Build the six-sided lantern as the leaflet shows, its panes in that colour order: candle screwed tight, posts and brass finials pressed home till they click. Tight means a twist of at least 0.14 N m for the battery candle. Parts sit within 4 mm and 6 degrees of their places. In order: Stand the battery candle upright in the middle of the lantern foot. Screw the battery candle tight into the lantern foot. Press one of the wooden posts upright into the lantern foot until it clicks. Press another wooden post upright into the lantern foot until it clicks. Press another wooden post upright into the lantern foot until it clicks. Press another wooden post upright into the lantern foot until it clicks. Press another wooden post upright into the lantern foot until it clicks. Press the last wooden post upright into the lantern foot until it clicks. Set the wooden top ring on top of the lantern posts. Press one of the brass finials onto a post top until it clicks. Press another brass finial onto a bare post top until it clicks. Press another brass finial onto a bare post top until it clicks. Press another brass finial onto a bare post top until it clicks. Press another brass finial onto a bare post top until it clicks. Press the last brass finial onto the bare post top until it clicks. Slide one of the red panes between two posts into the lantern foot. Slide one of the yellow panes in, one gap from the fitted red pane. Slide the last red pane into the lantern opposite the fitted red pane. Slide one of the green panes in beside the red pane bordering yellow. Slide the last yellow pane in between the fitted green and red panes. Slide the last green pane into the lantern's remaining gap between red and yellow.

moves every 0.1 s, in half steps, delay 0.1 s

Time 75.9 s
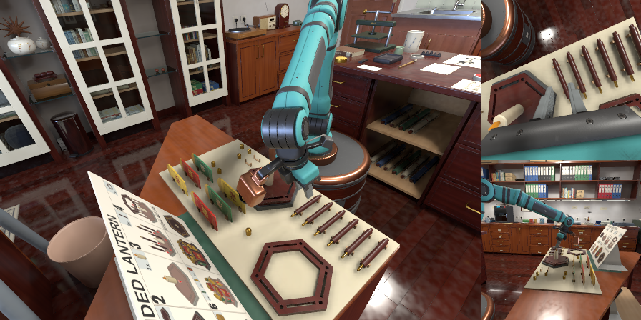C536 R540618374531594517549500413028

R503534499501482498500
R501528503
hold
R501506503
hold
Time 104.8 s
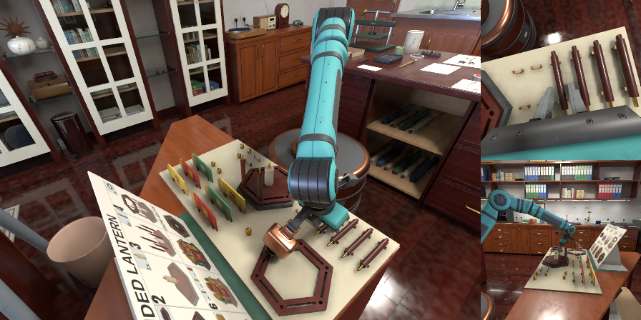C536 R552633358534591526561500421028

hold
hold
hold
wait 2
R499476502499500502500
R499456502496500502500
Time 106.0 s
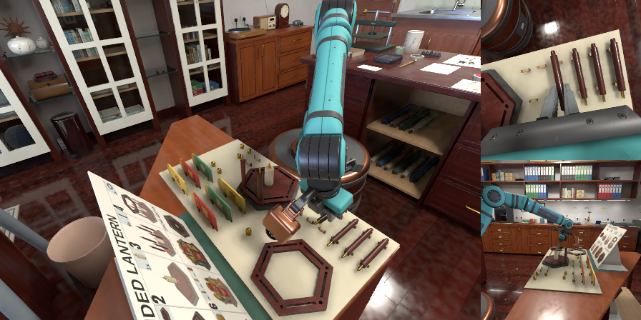C536 R551625358526595519560500420012

R477462516470504543500
R475464520470504543500
R474464521470504543500
R472466525470504543500
R471466526471504541500
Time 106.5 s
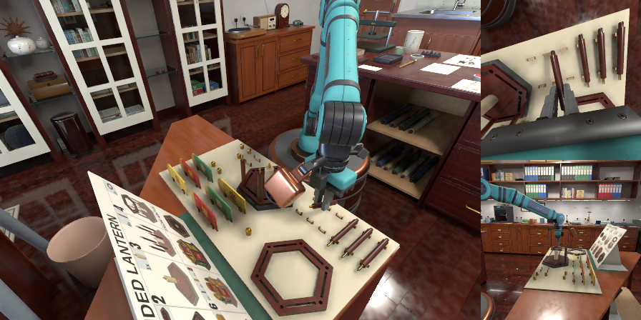C536 R546617361496600497557500418012

R470468528471504541500
R470470528471504541500
R472470529470504543500
R470470531472504544500
R469470533472504544500
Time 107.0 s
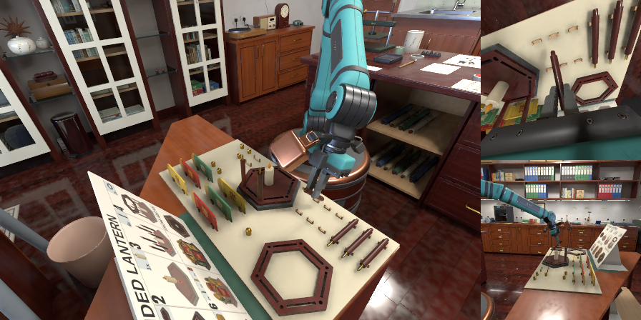C536 R541612366468592479555500416012

R471472534473504542500
R471474534473504542500
R471474534473504542500
R470476535473504542500
R472476536475504543500
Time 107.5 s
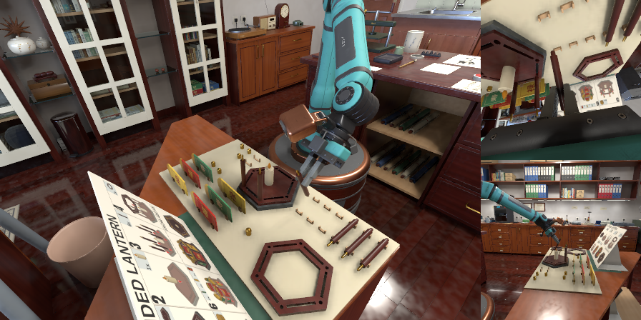C536 R535607373443574465552500415012

R472480536475504543500
R473484538475504543500
R476496534476502537500
R479508532480502530500
R486520522
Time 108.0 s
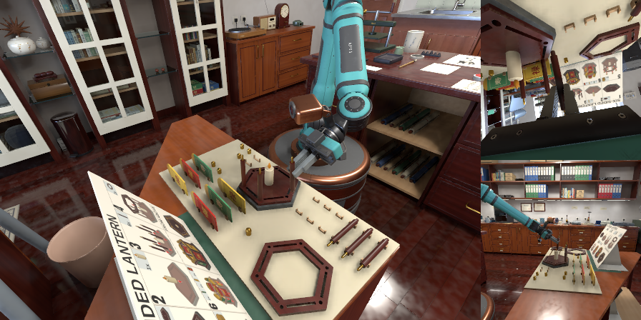C536 R529604379425549456550500413012

R491524513
R496518507
R498510503499500502500
hold
hold
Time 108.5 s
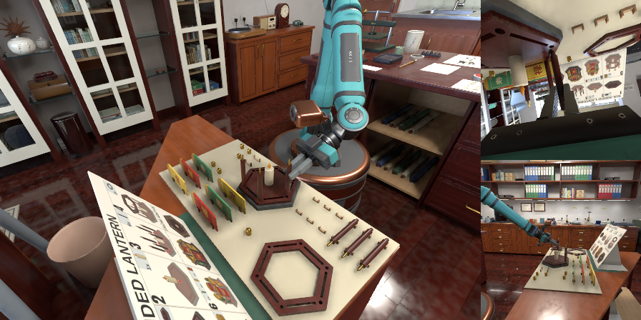C536 R528608381422543455550500413012

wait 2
R501500503
R501502503
R499506502
R499508502
R499508502
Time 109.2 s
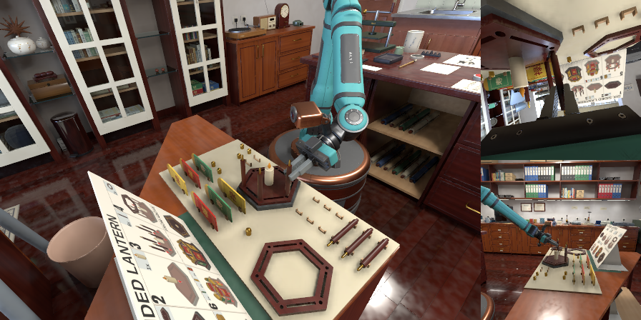C536 R528609381421542455550500413012

R501508503
R501506503
R501506503
hold
hold
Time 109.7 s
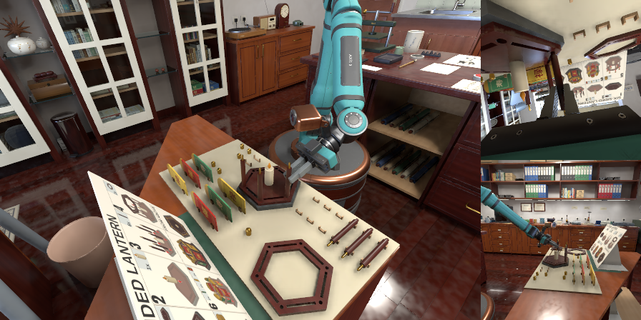C536 R528611381421542455550500413012

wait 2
R499504502
R499512502
R499516502
R501516503
R501514503
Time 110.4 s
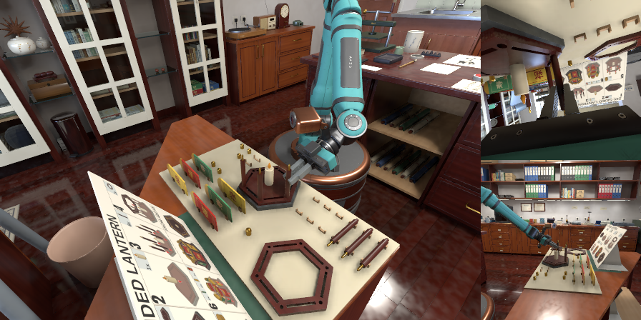C536 R528613381421542455550500413012

hold
R499506502
R499500502
R499496502
R501492503
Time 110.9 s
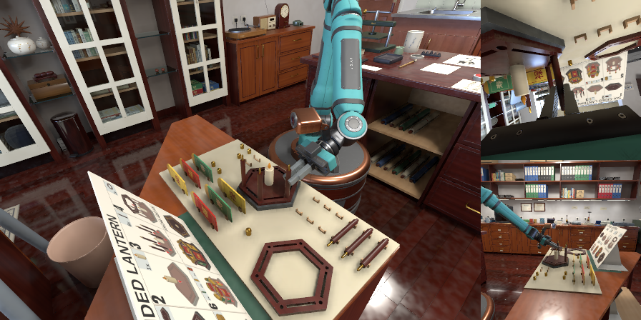C536 R528613381421541455550500413012

hold
hold
hold
R501492503500500500515
hold
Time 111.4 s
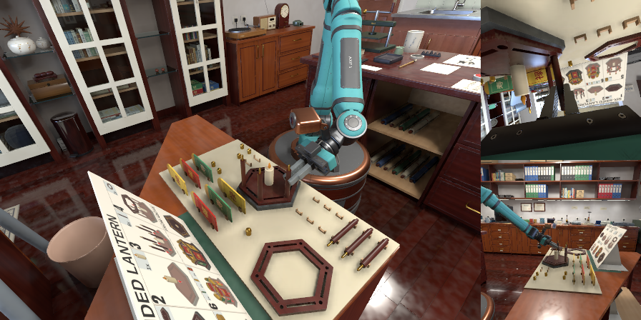C536 R528613381422543455550500413012

hold
hold
R502496504
R514488511
R531480518
R547474516503500495500
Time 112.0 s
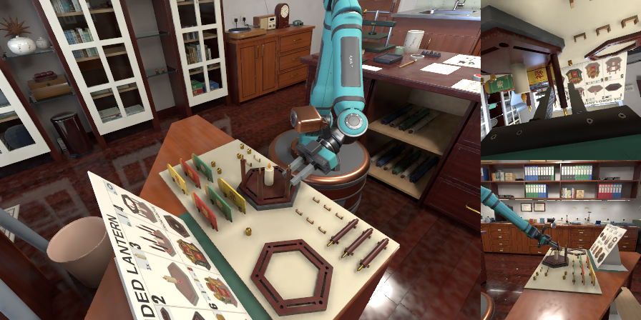C536 R529612382421543455550500413027

R552474508506498487500
R547484490514498475500
R540492476520496465500
R534500465524496459500
R532504461527496455500
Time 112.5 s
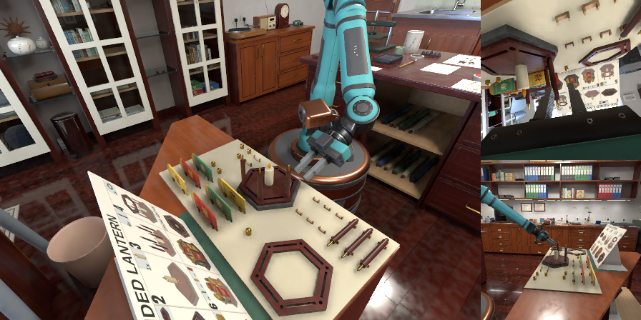C536 R538609381428555458550500414027

R532506458527496455500
R530506457527494455500
R530506457527494455500
R529506459527494455500
R530508457528494454500
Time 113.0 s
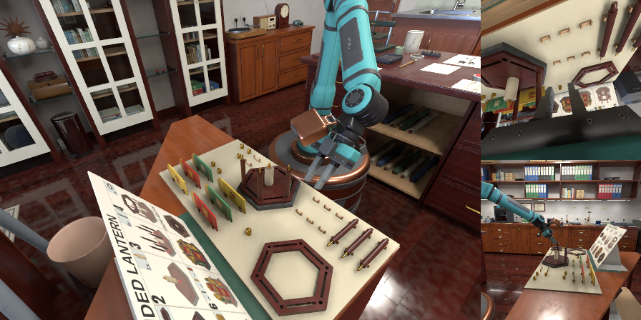C536 R543611373450581469553501415027

R529508459529496455500
R528510461529496455500
R528508461528496456500
R529508462528494456500
R528508461528494456500
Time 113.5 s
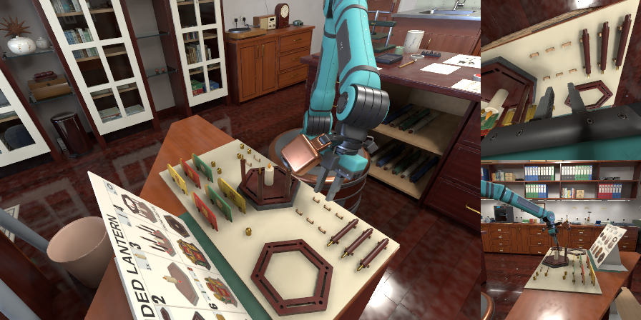C536 R549613364477596485556501417027

R527510462528496456500
R527510462530496457500
R526512464530496457500
R526512464531496456500
R524516466531496456500
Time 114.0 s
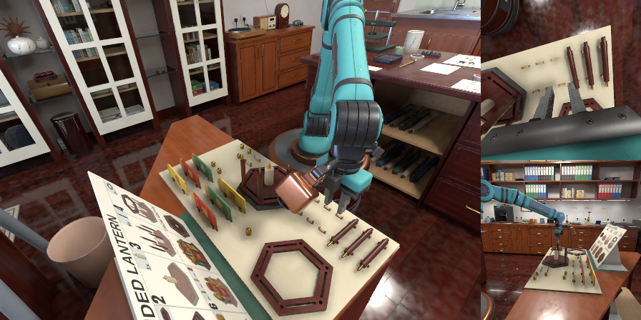C536 R554615357506600505558500419027

R523518467530496457500
R520526473527496462500
R514532478522496469500
R509536487516498479500
R506534494
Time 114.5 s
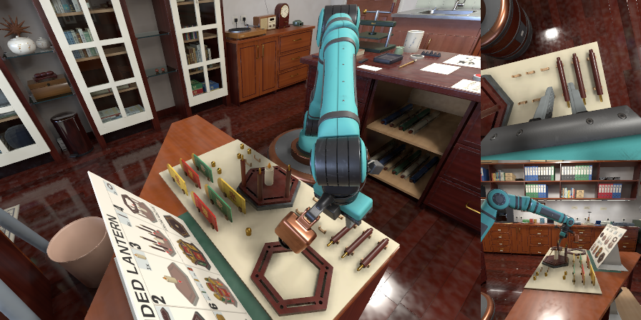C536 R558621350531592523561500421027

R503522499
R501512503
hold
hold
hold
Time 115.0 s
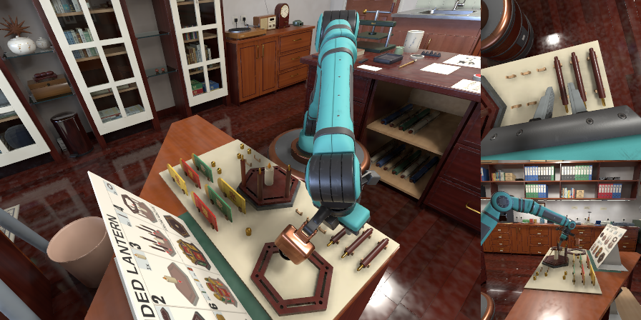C536 R559625350534591526561500421027

hold
R501514503
R501530503
R501538503
R499534502
R499526502
